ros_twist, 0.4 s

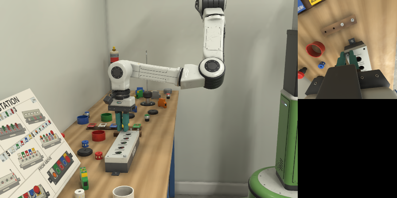R 682 303 66, 0 0 -100, -98 18 0, 16. Base. Camera 435 1451 459, 12 -97 -23, -99 -12 -3

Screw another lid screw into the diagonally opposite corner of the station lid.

twist: {linear: {x: 0.001, y: -0.001, z: -0.001}, angular: {x: 0.00, y: -0.01, z: 2.02}}
gripper: {position: 0.016}
cmd_vel: {linear: {x: 0.000, y: 0.000}, angular: {z: 0.000}}
